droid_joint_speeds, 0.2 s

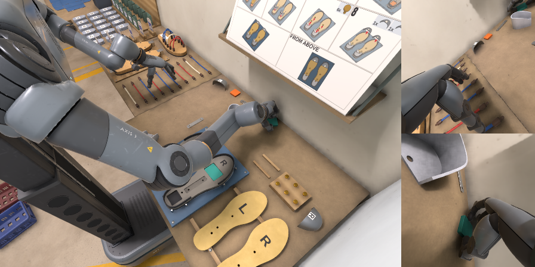R joints 27 30 -45 65 6 -21 1, 697 -224 857, 46 -33 -83, 69 71 10, 20, tips 17 20 107, 26 71 109, 6 44 70, -13 40 61. L joints 0 63 -53 130 -3 -62 75, 409 191 924, -1 0 -100, -100 0 1, 96, tips 17 13 122, 29 -106 123, 6 -107 125, -18 -107 121. Torso joints 800. Base. Camera 199 -577 1529, 27 54 -79, 86 -51 -6

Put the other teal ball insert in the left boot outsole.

[0.00, 0.01, 0.00, 0.01, 0.01, -0.01, 0.00, 0.94, 0.000, 0.000, 0.000, 0.000, -0.007, -0.003, 0.000, 0.000, -0.013, 0.000, 0.000, -0.013, 0.00, 0.00, 0.00, 0.00, 0.00, 0.00, 0.00, 0.00, 0.000, 0.000, 0.000, 0.000, 0.000, 0.000, 0.000, 0.000, 0.000, 0.000, 0.000, 0.000, 0.000, 0.000, 0.000, 0.00]
